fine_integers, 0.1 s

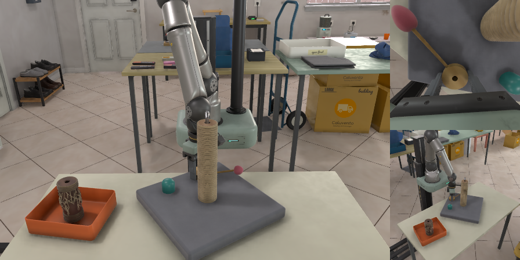R 363 -21 51, 0 0 -100, 77 -64 0, 56. Base. Camera 1335 -32 641, -91 0 -41, 1 100 -2
36266,-2079,5129,-28405,-13326,5,5605,0,0,0

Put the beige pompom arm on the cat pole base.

36270,-2079,5228,-28426,-13299,-3,4605,0,-3,0
